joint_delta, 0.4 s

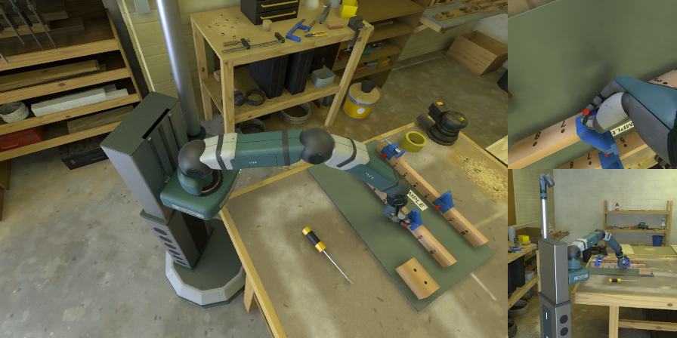R joints -17 68 57 27 -141, 802 191 40, 87 -13 -48, -40 40 -82, 4, tips 16 32 124, 17 57 125, 7 45 63. Torso joints 714. Base. Camera 345 -388 915, -16 56 -81, 94 34 5

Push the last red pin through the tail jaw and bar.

R500500500500500504t500497500i500504500m500500500 B500500500
